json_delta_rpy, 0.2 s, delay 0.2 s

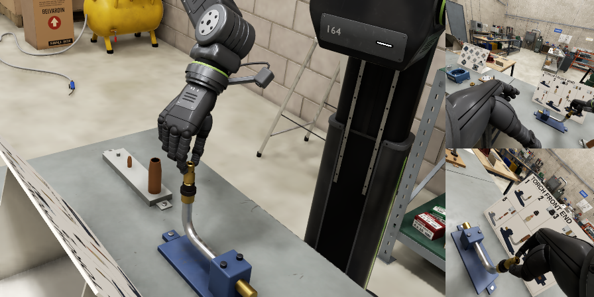R 647 -22 177, -1 0 -100, 99 11 -1, 8, tips 13 24 105, 13 52 105, 6 37 61, -8 34 54, -18 34 49. L 399 313 401, 32 -71 -63, -89 -45 6, 81, tips 13 10 103, 18 -89 104, 3 -89 105, -11 -90 102, -24 -88 86. Base. Camera 1141 381 570, -71 -50 -49, -61 79 9

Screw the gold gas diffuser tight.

{"right": {"grip": 0.02, "thumb": {"thumb_x": -5.3, "thumb_y": 4.3, "thumb_z": 0.0}, "index": {"index_x": 4.7, "index_y": -4.9, "index_z": 0.1}}}
